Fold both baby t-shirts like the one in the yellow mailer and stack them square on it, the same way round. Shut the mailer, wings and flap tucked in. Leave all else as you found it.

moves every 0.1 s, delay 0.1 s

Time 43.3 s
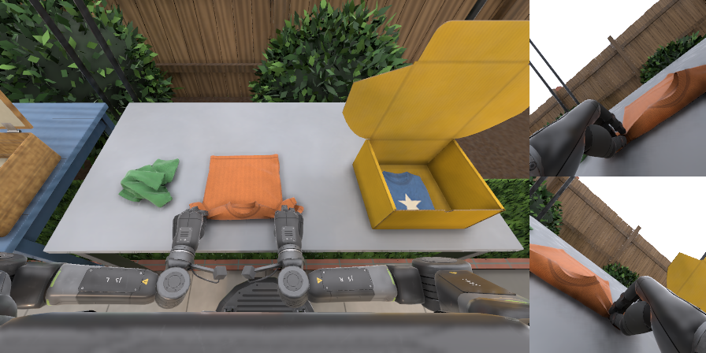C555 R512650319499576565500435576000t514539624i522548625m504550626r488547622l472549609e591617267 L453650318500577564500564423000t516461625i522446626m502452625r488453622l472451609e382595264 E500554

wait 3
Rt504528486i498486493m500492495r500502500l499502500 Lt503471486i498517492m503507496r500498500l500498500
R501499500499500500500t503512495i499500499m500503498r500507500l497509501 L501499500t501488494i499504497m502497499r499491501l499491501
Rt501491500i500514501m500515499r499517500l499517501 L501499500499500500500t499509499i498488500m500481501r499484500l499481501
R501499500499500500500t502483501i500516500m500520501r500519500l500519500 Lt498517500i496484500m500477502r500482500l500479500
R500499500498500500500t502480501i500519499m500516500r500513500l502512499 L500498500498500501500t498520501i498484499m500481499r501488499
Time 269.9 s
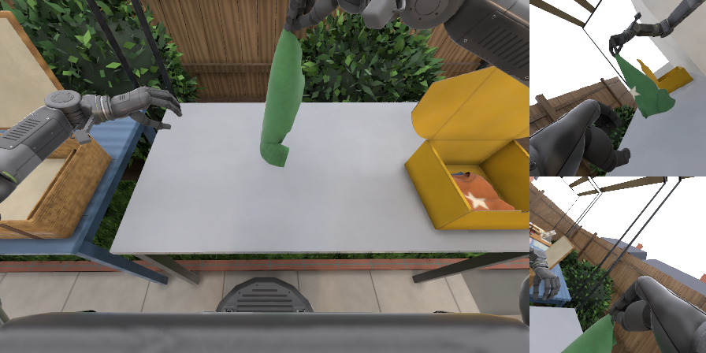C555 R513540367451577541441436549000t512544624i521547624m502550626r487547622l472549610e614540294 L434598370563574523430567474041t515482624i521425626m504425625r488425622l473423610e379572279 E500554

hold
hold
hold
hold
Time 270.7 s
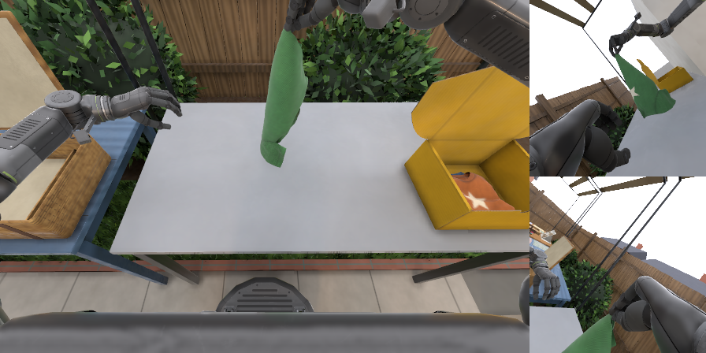C555 R513540367451577541441436549000t512544624i521547624m502550626r487547622l472549610e614540294 L434598370563574523430567474041t515482624i521425626m504425625r488425622l473423610e379572279 E500554

hold
hold
hold
hold
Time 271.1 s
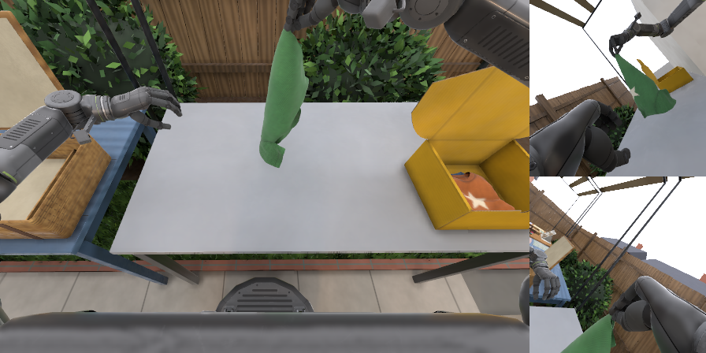C555 R513540367451577541441436549000t512544624i521547624m502550626r487547622l472549610e614540294 L434598370563574523430567474041t515482624i521425626m504425625r488425622l473423610e379572279 E500554

hold
hold
hold
hold
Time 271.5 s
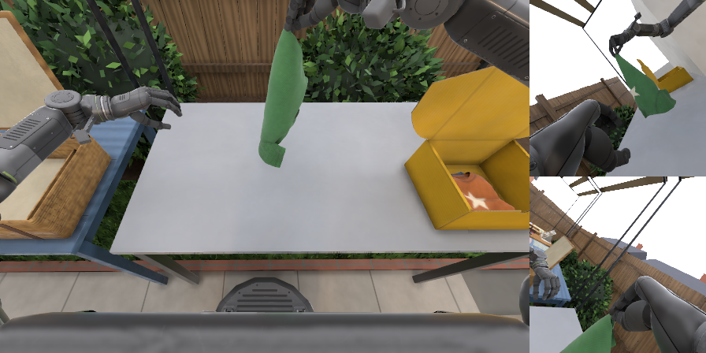C555 R513540367451577541441436549000t512544624i521547624m502550626r487547622l472549610e614540294 L434598370563574523430567474041t515482624i521425626m504425625r488425622l473423610e379572279 E500554

hold
hold
hold
hold
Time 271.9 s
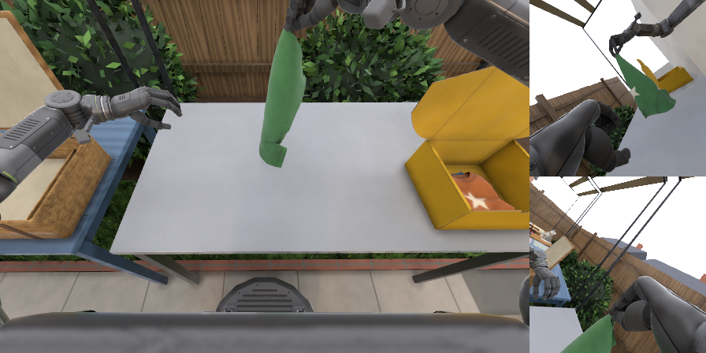C555 R513540367451577541441436549000t512544624i521547624m502550626r487547622l472549610e614540294 L434598370563574523430567474041t515482624i521425626m504425625r488425622l473423610e379572279 E500554

hold
hold
hold
hold
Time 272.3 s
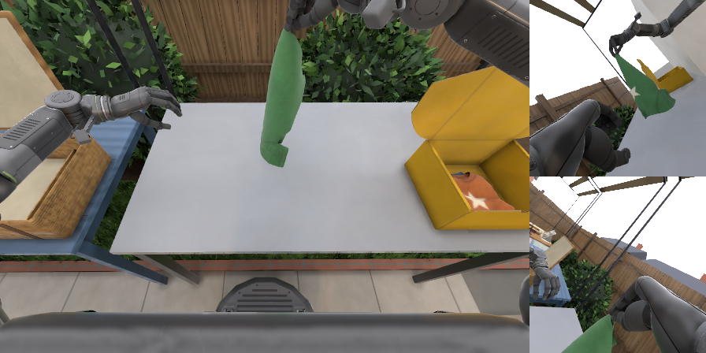C555 R513540367451577541441436549000t512544624i521547624m502550626r487547622l472549610e614540294 L434598370563574523430567474041t515482624i521425626m504425625r488425622l473423610e379572279 E500554

hold
hold
hold
hold
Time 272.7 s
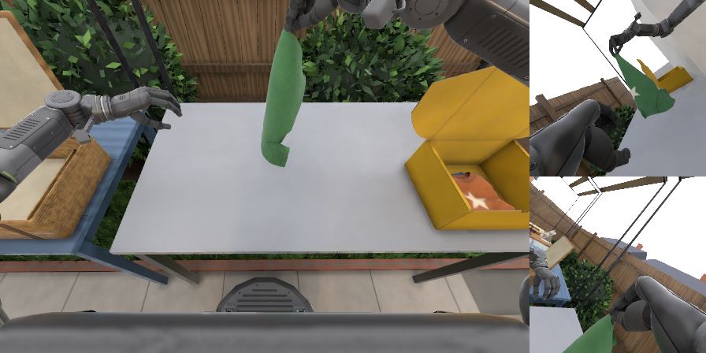C555 R513540367451577541441436549000t512544624i521547624m502550626r487547622l472549610e614540294 L434598370563574523430567474041t515482624i521425626m504425625r488425622l473423610e379572279 E500554

hold
hold
hold
hold
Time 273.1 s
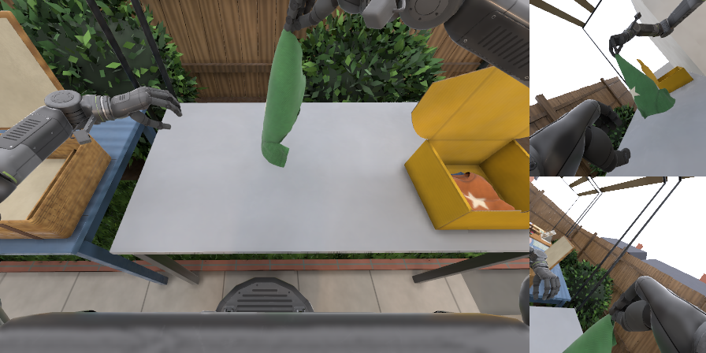C555 R513540367451577541441436549000t512544624i521547624m502550626r487547622l472549610e614540294 L434598370563574523430567474041t515482624i521425626m504425625r488425622l473423610e379572279 E500554

hold
hold
hold
hold
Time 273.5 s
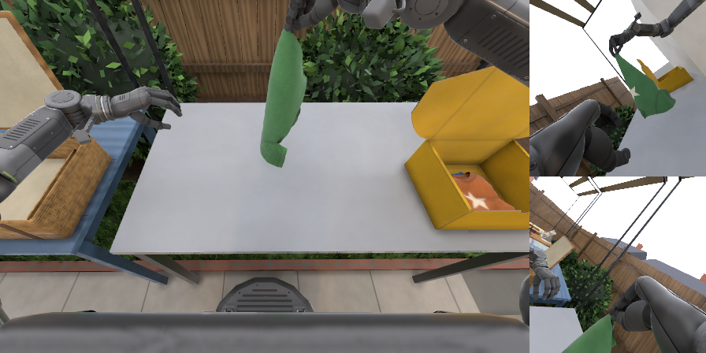C555 R513540367451577541441436549000t512544624i521547624m502550626r487547622l472549610e614540294 L434598370563574523430567474041t515482624i521425626m504425625r488425622l473423610e379572279 E500554

hold
hold
hold
hold
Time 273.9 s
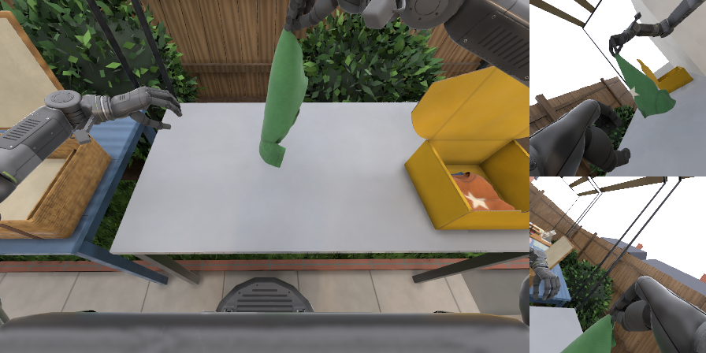C555 R513540367451577541441436549000t512544624i521547624m502550626r487547622l472549610e614540294 L434598370563574523430567474041t515482624i521425626m504425625r488425622l473423610e379572279 E500554

hold
hold
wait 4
R506501495499503500500
R511503492498505499500
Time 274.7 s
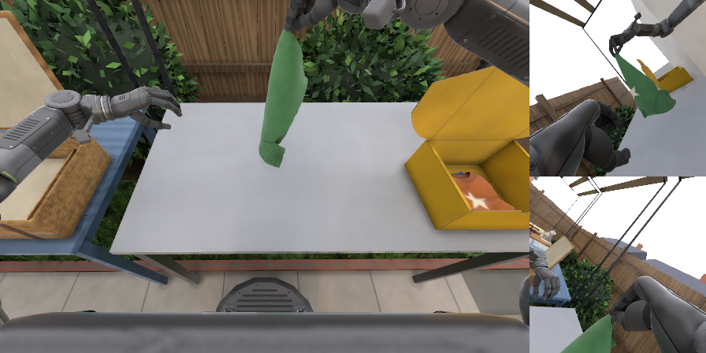C555 R513540367451577541441436549000t512544624i521547624m502550626r487547622l472549610e614540294 L434598370563574523430567474041t515482624i521425626m504425625r488425622l473423610e379572279 E500554

R513503489497505498500
R513504489497505498500
R514505489497506498500
R515505488497507497500
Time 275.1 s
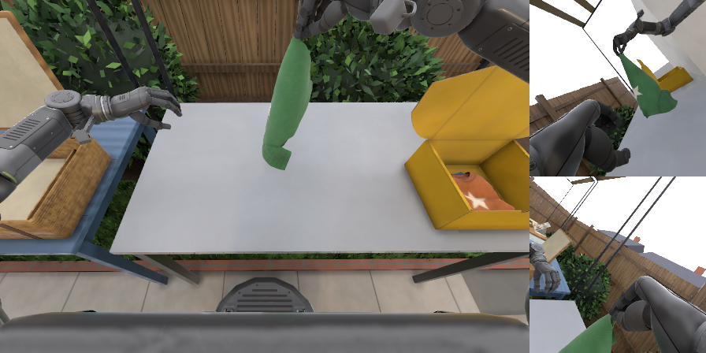C555 R518542364456580542444439556000t512544624i521547624m502550626r487547622l472549610e617539291 L434598370563574523430567474041t515482624i521425626m504425625r488425622l473423610e379572279 E500554

R515505487497507497500
R516505486497507497500
R517506485496507497500
R518506485496508497500
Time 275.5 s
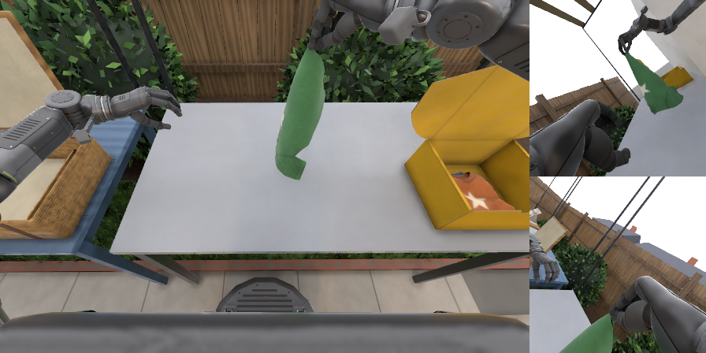C555 R525545359464583542447444564000t512544624i521547624m501550626r487547622l472549610e621539286 L434598370563574523430567474041t515482624i521425626m504425625r488425622l473423610e379572280 E500554

R518507485496508496500
R517507484496508496500
R518507483496509497500
R518507483496509497500
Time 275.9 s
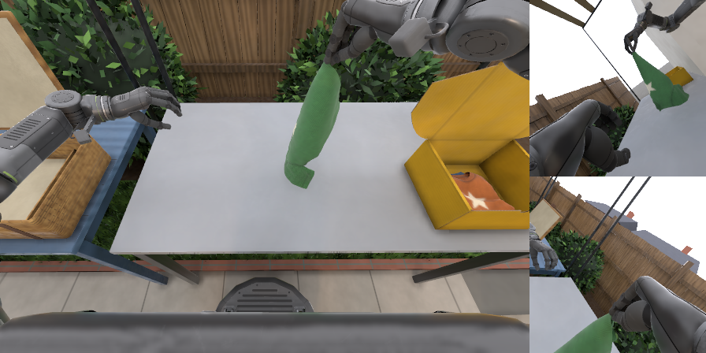C555 R532548352473587541453451573000t512544624i521547624m501550626r487547622l472549610e625539281 L434598370563574523430567474041t515482624i521425626m504425625r488425622l473423610e379572280 E500554

R517507483495508497500
R516506484495508497500
R516506484495508498500
R515506485495508498500
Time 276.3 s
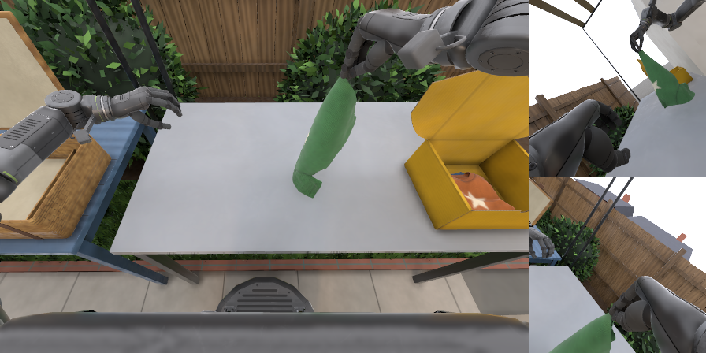C555 R540552346481591538461458582000t512544624i521547624m501550626r487547622l472549610e628539276 L434598370563574523430567474041t515482624i521425626m504425625r488425622l473423610e379572280 E500554

R514506486495507498500
R513506486496506498500
R512505487496506498500
R511505487496506498500
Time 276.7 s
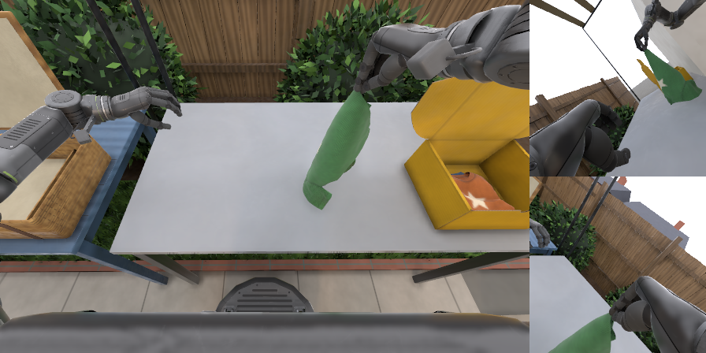C555 R545554341486593534468463587000t512544624i521547624m501550626r487547622l472549610e630539271 L434598370563574523430567474041t515482624i521425626m504425625r488425622l473423610e379572280 E500554

R510504488496506498500e504497493
R509504489497505498500e503496493
R506502493498503499500
hold
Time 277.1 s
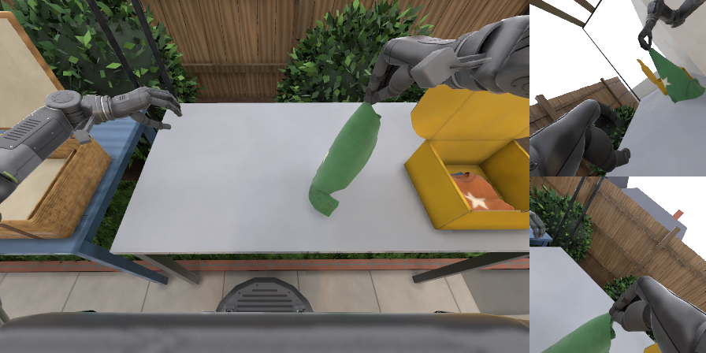C555 R550557335492595530475469591000t512544624i521547624m502550626r487547622l472549610e631538268 L434599370563574523430567474041t515482624i521425626m504425625r488425622l473423610e379572280 E500554

hold
hold
hold
hold
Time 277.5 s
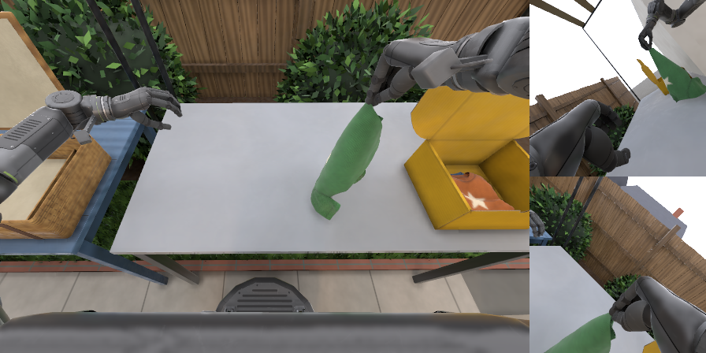C555 R550557335492595530475469592000t512544624i521547624m502550626r487547622l472549610e631538268 L434599370563574523430567474041t515482624i521425626m504425625r488425622l473423610e379572280 E500554

hold
hold
hold
hold
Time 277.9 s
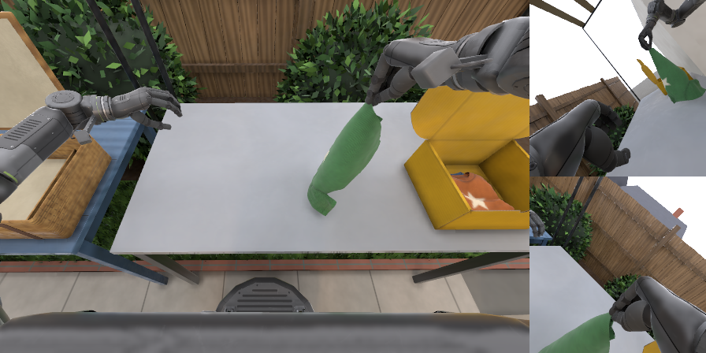C555 R550557335492595530475469592000t512544624i521547624m502550626r487547622l472549610e631538268 L434599370563574523430567474041t515482624i521425626m504425625r488425622l473423610e379572280 E500554

hold
hold
hold
hold
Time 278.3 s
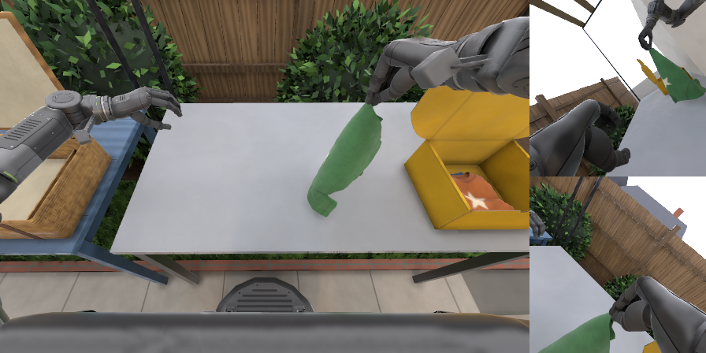C555 R550557335492595530475469592000t512544624i521547624m502550626r487547622l472549610e631538268 L434599370563574523430567474041t515482624i521425626m504425625r488425622l473423610e379572280 E500554

hold
hold
hold
hold
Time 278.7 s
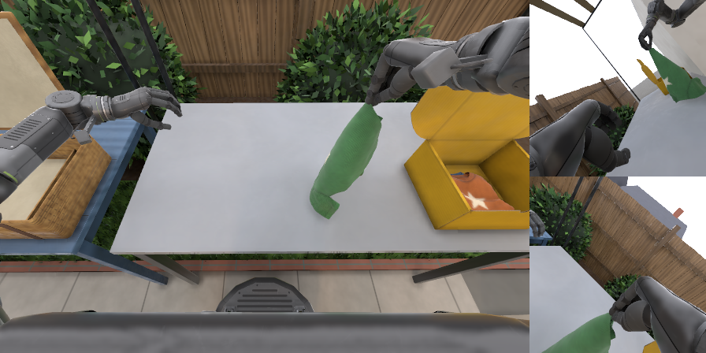C555 R550557335492595530475469592000t512544624i521547624m502550626r487547622l472549610e631538268 L434599370563574523430567474041t515482624i521425626m504425625r488425622l473423610e379572280 E500554

hold
hold
hold
hold
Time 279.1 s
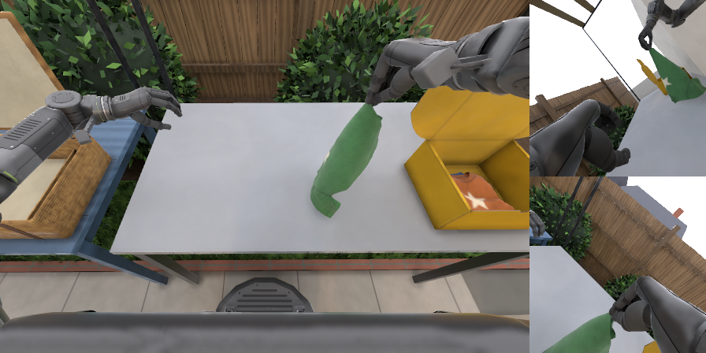C555 R550557335492595530475469592000t512544624i521547624m502550626r487547622l472549610e631538268 L434599370563574523430567474041t515482624i521425626m504425625r488425622l473423610e379572280 E500554

hold
hold
hold
hold
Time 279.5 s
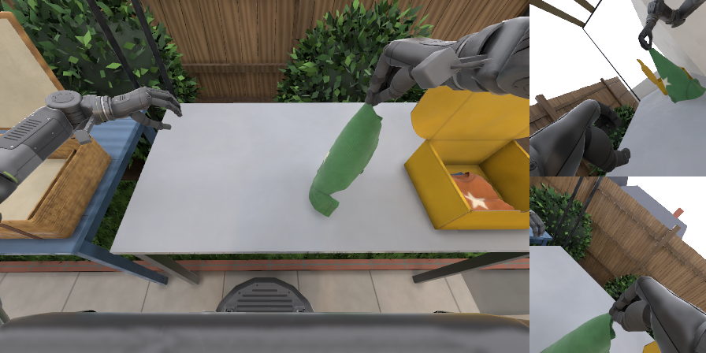C555 R550557335492595530475469592000t512544624i521547624m502550626r487547622l472549610e631538268 L434599370563574523430567474041t515482624i521425626m504425625r488425622l473423610e379572280 E500554

hold
hold
hold
hold
